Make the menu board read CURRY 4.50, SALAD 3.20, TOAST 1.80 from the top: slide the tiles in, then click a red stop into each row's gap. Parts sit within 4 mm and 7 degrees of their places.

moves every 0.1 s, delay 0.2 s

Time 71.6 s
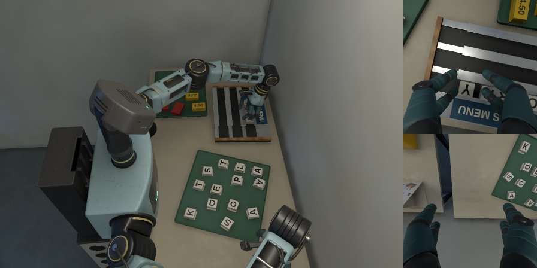C553 R546718312500600500491500600112t519434631i519566631m481566631r481434631e496685258 L548774487470595488460499592043t519530631i519471631m481471631r481530631e491710481

L467498513502454496500
L467499513503454497500
L468498512503454497500
L468499513504454498500
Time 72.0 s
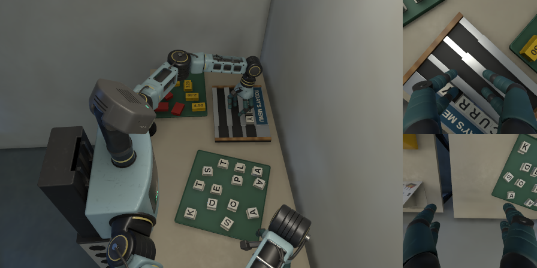C553 R546718312500600500491500600112t519434631i519566631m481566631r481434631e496685258 L538773492484597479419499558043t519530631i519471631m481471631r481530631e473709492

L468499512504454498500
L468499512504454499500
L468499512504455499500
L468499512505455500500
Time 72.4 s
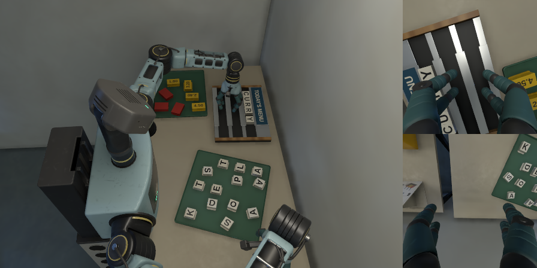C553 R546718312500600500491500600112t519434631i519566631m481566631r481434631e496685258 L529773495497598479401500514043t519530631i519471631m481471631r481530631e455707496

L468499512505455501500
Re501499501 L469499511505454502500e462498498
L469499511504454503500
L470500511504454503500
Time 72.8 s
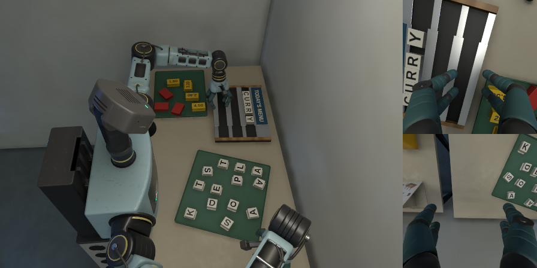C553 R546718312500600500491500600112t519434631i519566631m481566631r481434631e497685258 L518773500506599487408500461043t519530631i519471631m481471631r481530631e440705497

L469500511503455504500
L469501512503455504500
L470502512503455505500
L472506511502455505500
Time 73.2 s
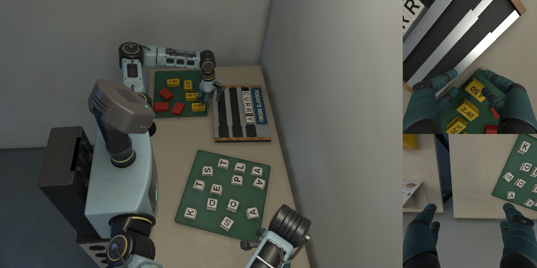C553 R546718312500600500491500600112t519434631i519566631m481566631r481434631e496685258 L508773504507600495441500419043t519530631i519471631m481471631r481530631e430705495

L475509510502454506500
L480511507501459505500e493500498
L486512505501468504500e498503500
L491510503500480503500
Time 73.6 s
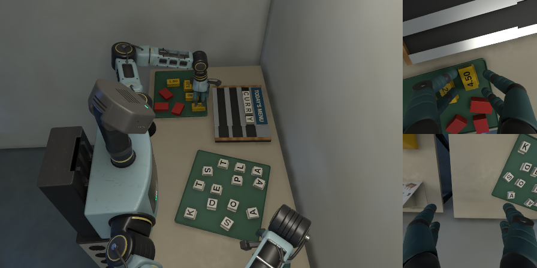C553 R546718312500600500491500600112t519434631i519566631m481566631r481434631e497685258 L499776508502600500490500400043t519530631i519471631m481471631r481530631e425703493

L495506501500490501500
L497502500500496501500
hold
hold
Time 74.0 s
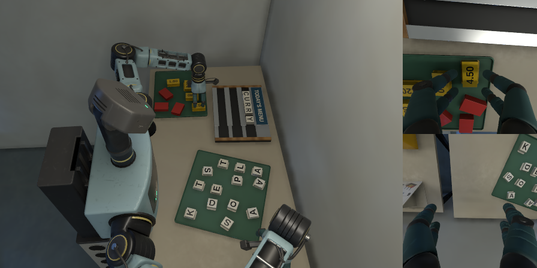C553 R546718312500600500491500600112t519434631i519566631m481566631r481434631e497685258 L497779509500600500508500400043t519530631i519471631m481471631r481530631e424704493

hold
L500507499
L499514499
L499519499
L499519500
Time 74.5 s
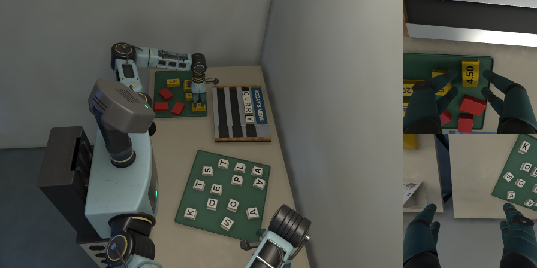C553 R546718312500600500491500600112t519434631i519566631m481566631r481434631e496685258 L497781509500600500508500400043t519530631i519471631m481471631r481530631e425704493

L499515500
L499511499
hold
hold
